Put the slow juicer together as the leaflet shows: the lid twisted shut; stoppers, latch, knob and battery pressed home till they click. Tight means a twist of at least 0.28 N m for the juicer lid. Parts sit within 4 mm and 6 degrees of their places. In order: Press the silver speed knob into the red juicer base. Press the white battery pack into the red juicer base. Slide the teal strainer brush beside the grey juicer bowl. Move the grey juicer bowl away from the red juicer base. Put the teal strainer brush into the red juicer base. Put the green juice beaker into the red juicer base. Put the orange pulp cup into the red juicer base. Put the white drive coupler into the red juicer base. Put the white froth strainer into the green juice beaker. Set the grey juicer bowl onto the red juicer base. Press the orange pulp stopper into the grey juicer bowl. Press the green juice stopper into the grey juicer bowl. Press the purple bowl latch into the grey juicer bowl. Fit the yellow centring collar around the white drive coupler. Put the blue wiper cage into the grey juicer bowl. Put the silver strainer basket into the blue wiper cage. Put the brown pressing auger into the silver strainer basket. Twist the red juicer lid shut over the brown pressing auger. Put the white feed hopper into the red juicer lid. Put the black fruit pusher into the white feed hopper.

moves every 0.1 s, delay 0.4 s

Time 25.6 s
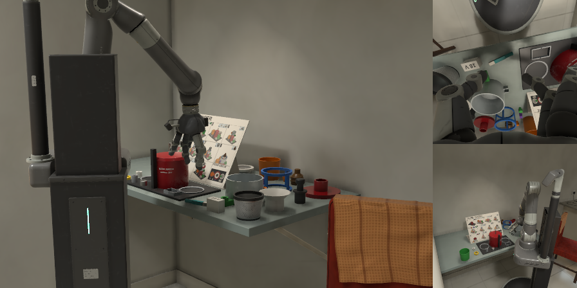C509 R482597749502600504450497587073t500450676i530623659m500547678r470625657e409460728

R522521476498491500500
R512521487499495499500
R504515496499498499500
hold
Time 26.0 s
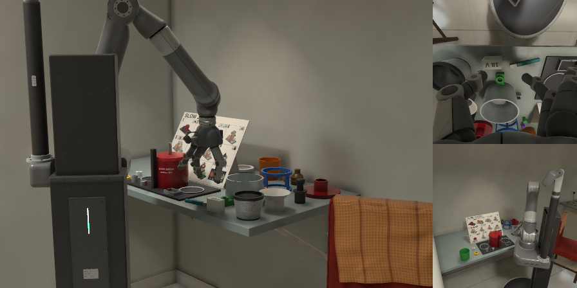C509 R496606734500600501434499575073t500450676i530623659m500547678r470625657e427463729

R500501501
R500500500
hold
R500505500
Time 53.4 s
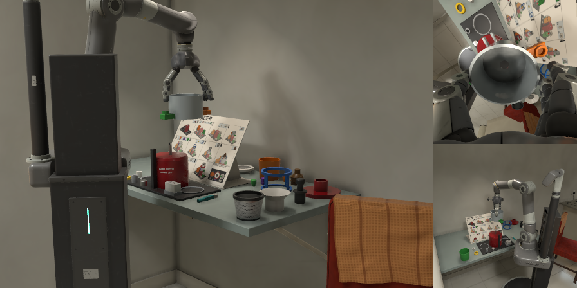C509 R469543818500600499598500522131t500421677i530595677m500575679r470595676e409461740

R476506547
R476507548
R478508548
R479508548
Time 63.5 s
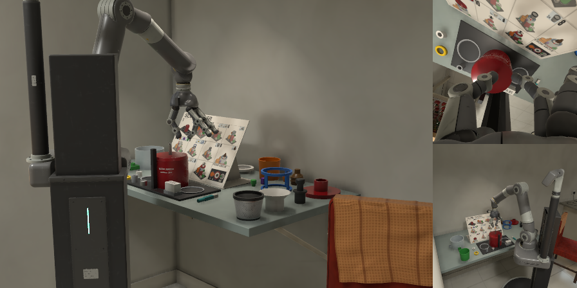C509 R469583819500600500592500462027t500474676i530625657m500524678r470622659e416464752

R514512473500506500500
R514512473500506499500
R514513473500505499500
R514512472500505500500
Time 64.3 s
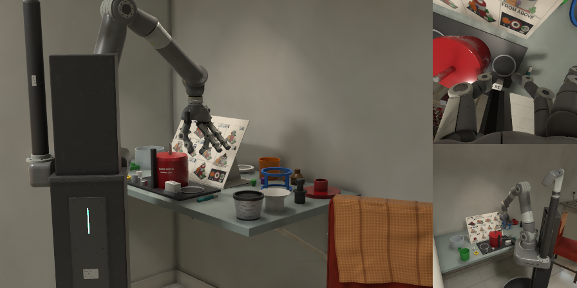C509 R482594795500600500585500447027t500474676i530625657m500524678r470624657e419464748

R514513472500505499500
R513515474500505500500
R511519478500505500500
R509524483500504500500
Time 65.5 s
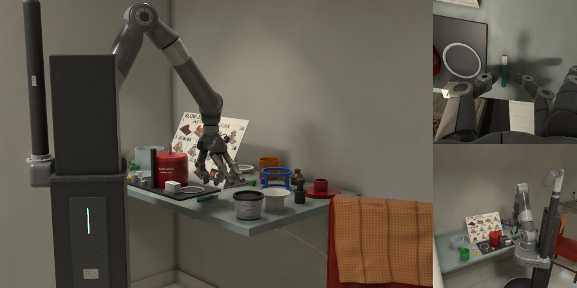C509 R496618768500600500574500433027t500474676i530625657m500524678r470624657e438471752

R500508500
R500516500
R500517500499500501500
R500514500
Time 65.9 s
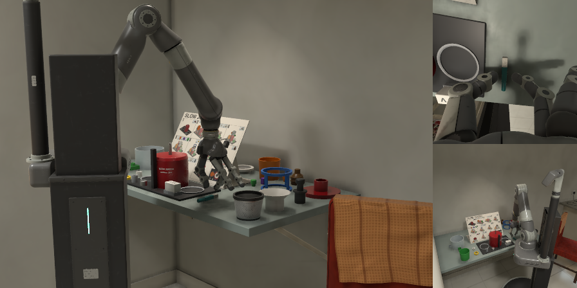C509 R496621768500600500574500433027t500474676i530625657m500524678r470624657e440472753

R499512501
R499510500
R500505500
hold
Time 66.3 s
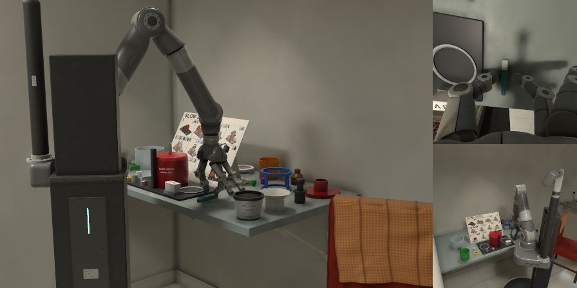C509 R496627768500600499574500433027t500474676i530625657m500524678r470624657e443475756

Rt500504500m500495500
hold
hold
Rt500504500m500495500
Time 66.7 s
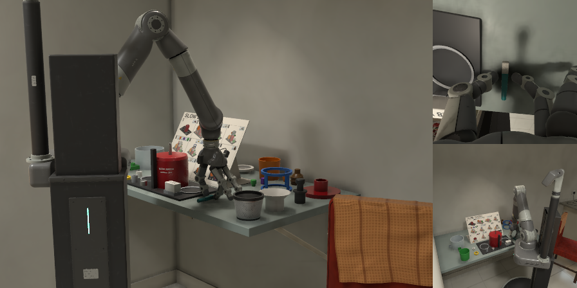C509 R496630768499600499574500433027t500474675i530625657m500524678r470624657e446477757

Rt500504500
Rm500496500
Rt500504500m500495500
Rt500504500
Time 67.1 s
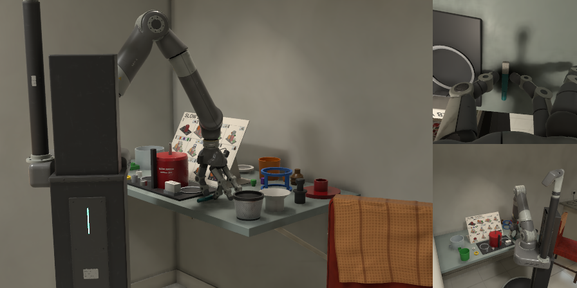C509 R496630769499600500574500433021t500476675i530625657m500520678r470624657e446477757

Rm500495500
Rt500501500m500497499
Rt500505498i500497503m500490496r500495505
Rt500510496i500492506m500484493r500493506
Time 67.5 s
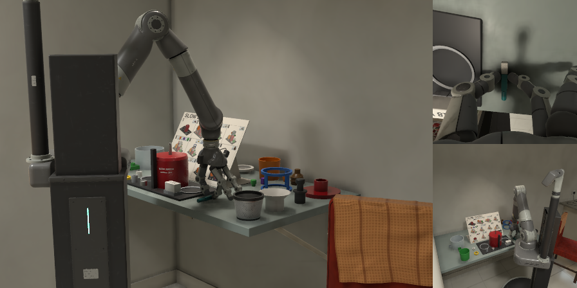C509 R496630769499600500574500433013t500479675i530625657m500516678r470624657e446477757

Rt500511496i500491508m500484493r500493506
Rt500511496i500492506m500484493r500490508
Ri500492506r500493505
Ri500492506
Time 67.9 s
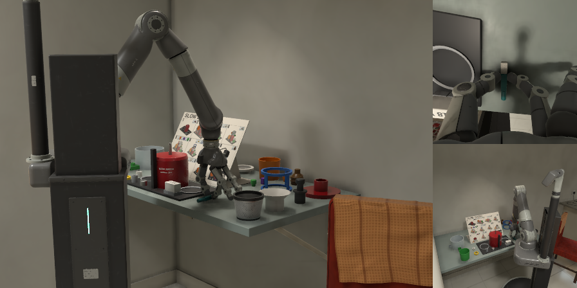C509 R496630769500600500574500433010t500480676i530625657m500514678r470624658e446477757

Ri500492505r500497502
R500495499i500492505
R500483499
R500468500i500494503
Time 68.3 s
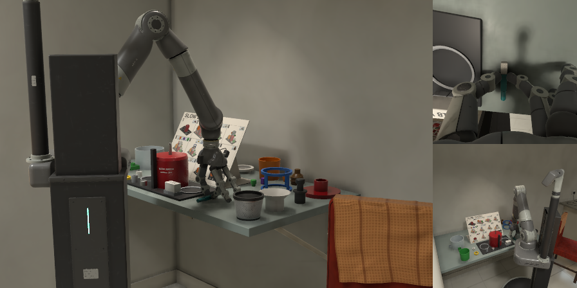C509 R496630769499600500574500433009t500481675i530614666m500513678r470611668e446477757

R500455500
R499449500500498500500e467479477
R498447501501496499500i500496502r500502499
R495450503502490498500
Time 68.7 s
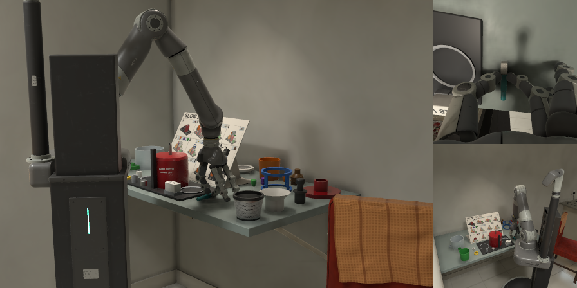C509 R496627768500600500574500433008t500481675i530605672m500513678r470606672e444475756

R489457507504480497500i500496502
R485468510507473497500
R483480510508470498500
R483487511508469498500
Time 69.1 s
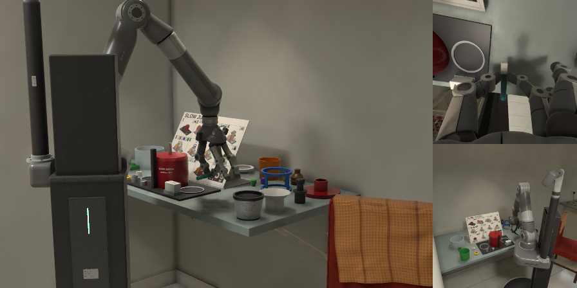C509 R496606769501600501576500435008t500481675i530600674m500513678r470606672e429466746

R484489511509469499500
R484489510509469500500
R485489510509469501500
R485489511509470502500
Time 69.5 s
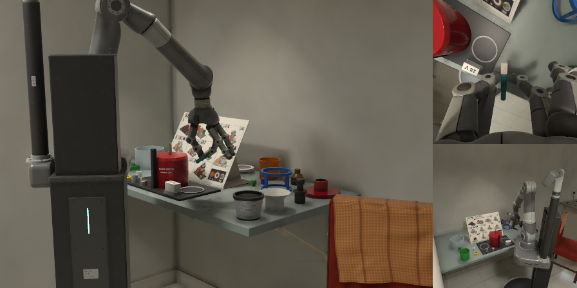C509 R490591772504599511595500468008t500481675i530596676m500513678r470608670e416461735

R485489511509470503500
R485489511509469505500
R486489512508469506500
R486489512507469506500
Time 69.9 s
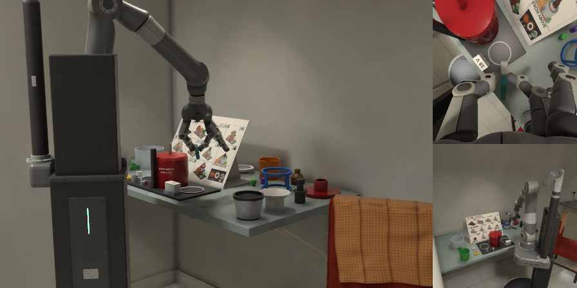C509 R482586777496597524599500515008t500481675i530596676m500513678r470608670e411460731

R486489512507469507500
R486489512506469508500
R486490513505470509500
R485490514503470509500
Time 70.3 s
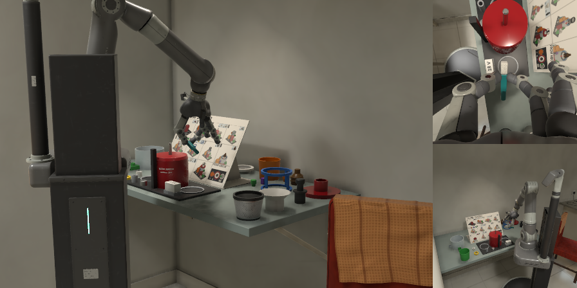C509 R475581783477592531581500559008t500481675i530596676m500513678r470608670e414461733

R484491514502469509500
R484492514502469510500
R485494514501469510500
R484495514499469510500e523514521
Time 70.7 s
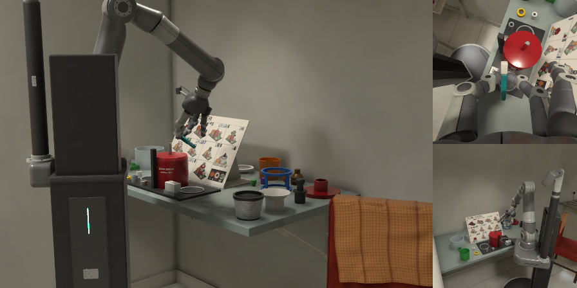C509 R468576788455586523545500589008t500481675i530596676m500513678r470608670e423463739

R483496515498469510500
R484498515497470509500
R483499515496470508500
R482500515495469508500
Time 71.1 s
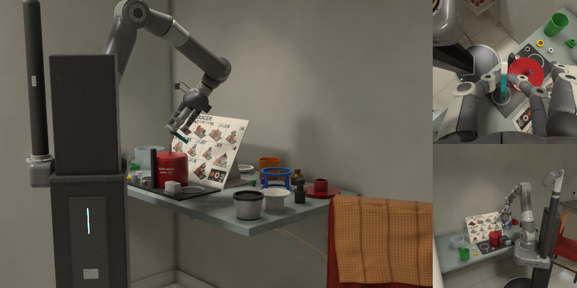C509 R460572793438578499499501600008t500481675i530596676m500513678r470608670e432468748

R482502514495469508500
R481504514494470507500
R481505514492470506500
R480506514492469505500
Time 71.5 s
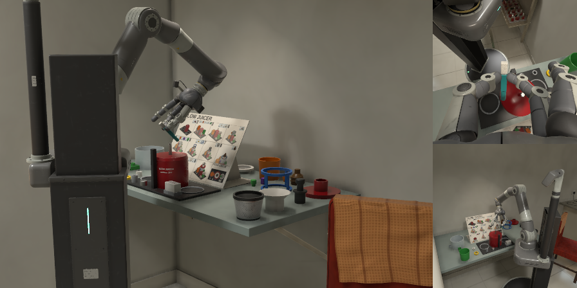C509 R453570799436569465453502588008t500481675i530596676m500513678r470608670e439474759

R480507514492469504500
R480507513491470503500
R480508513491470502500
R480508513491469501500
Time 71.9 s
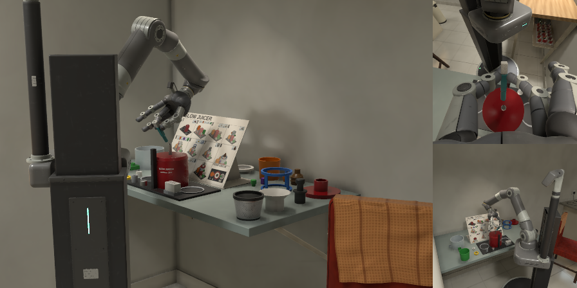C509 R445571804454558432418502557008t500481675i530596676m500513678r470608670e441482773

R480507512491469500500
R480507511491469498500
R480508511491469497500
R480508510491469497500
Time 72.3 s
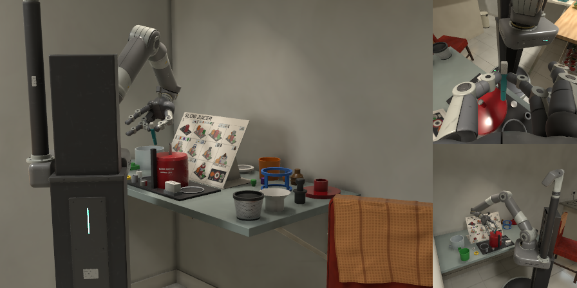C509 R437574810489546412401502514008t500481675i530596676m500513678r470608670e433490788

R480507510492470496500e450503510
R481507509493470495500e445501505
R480507509494470494500e443500500
R480507509494470493500e449501496
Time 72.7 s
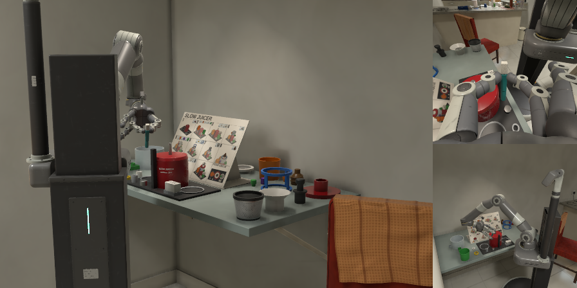C509 R429577815533533411406502466008t500481675i530596676m500513678r470608670e415494799

R481507508495469493500e460502495
R482512508496469493500e469505497
R482521508497470492500e473512503
R485533507498475493500e477523510
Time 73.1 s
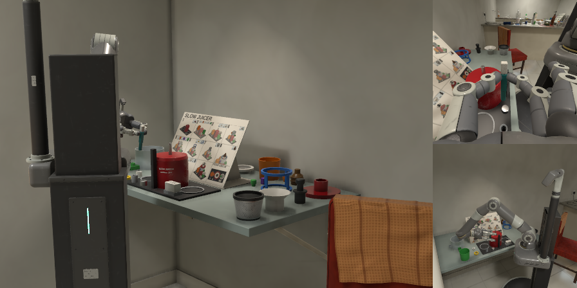C509 R421580820572519433431502427008t500481675i530596676m500513678r470608670e391495801

R491543504499484496500e485532518
R496543501499492498500e493534520
R500534501
R500522500
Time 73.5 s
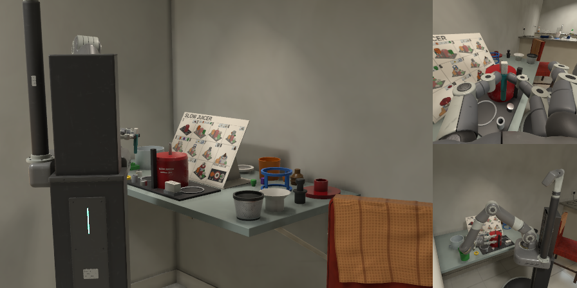C509 R414586824596505472472502404008t500481675i530596676m500513678r470608670e376498800

R500509499
hold
hold
hold
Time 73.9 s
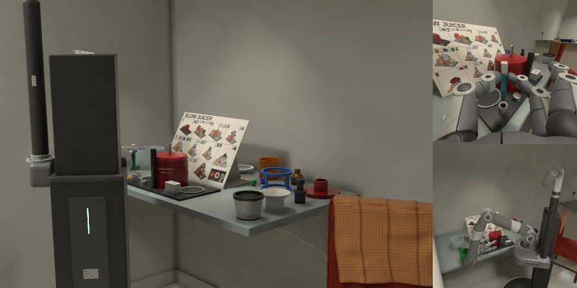C509 R411603826599500488488502401008t500481675i530596676m500513678r470608670e371512808

R501504500
R502509500501500501500
R501512500
R500513500500500500500
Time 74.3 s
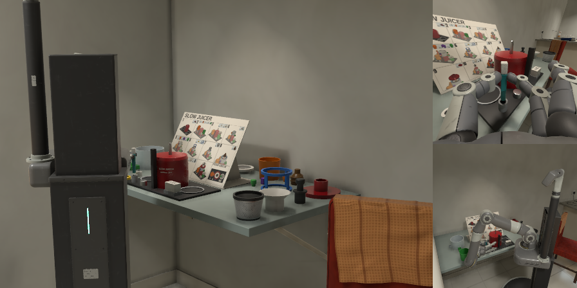C509 R411605826599501487487502401008t500481675i530596676m500513678r470608670e371514809

R500514500
R500514500
R500512500
R500508500
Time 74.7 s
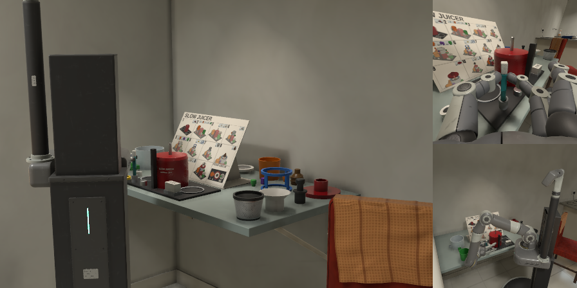C509 R411609826599502487487502401008t500481675i530596676m500513678r470608670e371516810

R500504500
hold
hold
R500500500
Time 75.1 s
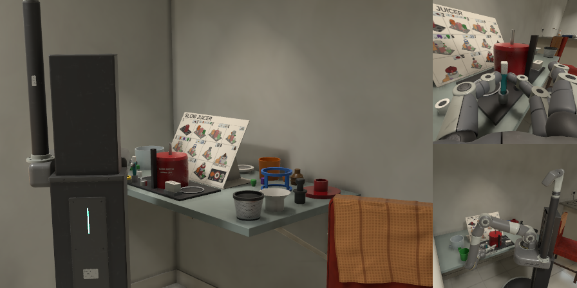C509 R411615826599501487487502401008t500481675i530596676m500513678r470608670e370522812

hold
hold
hold
R500500500
hold
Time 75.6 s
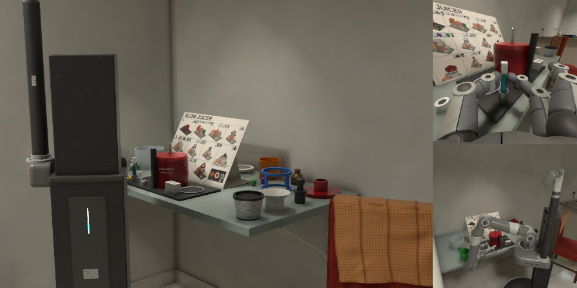C509 R411615826599501487487502401008t500481675i530596676m500513678r470608670e370522812

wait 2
Rt500507497i500499500m500488495
Rt500502500m500497499
Rt500499500i500501500m500501500
Rt500498500i500501500m500502500
Rt500497500m500503500
Rt500497500
hold
Rt500500499i500514492m500504500r500508494
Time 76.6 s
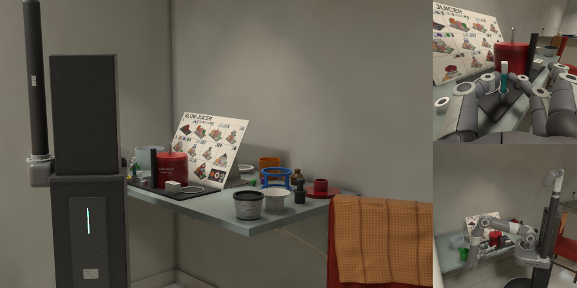C509 R411615826599501487487502401011t500480676i530596676m500515678r470608670e370522812

Rt500501500i500517490r500512491
Ri500516490r500512490
Rt500500501i500515489r500509493
Ri500512490r500506494
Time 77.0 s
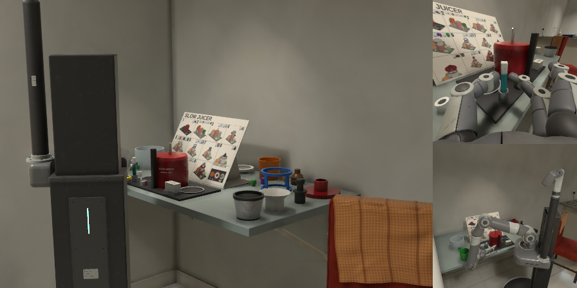C509 R411616826599501487487502401017t500477676i530597676m500517678r470608670e370522812

Ri500509492r500504496
R500497500i500505496r500503498
R500487500i500503498
R501476500500501501500
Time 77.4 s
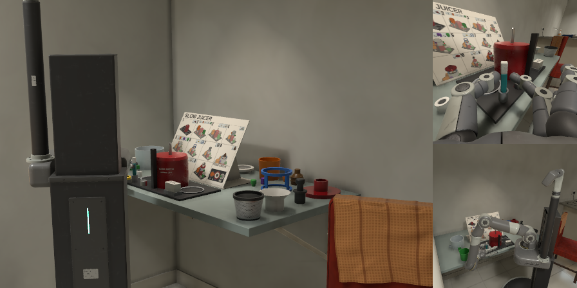C509 R411615826599501487487502401019t500478676i530617663m500520678r470621660e370522812

R501467501501506505500
R502465502503512511500t500497500m500503500e526460486
R502476502505518516500e539466490
R504490502507522519500e546476494
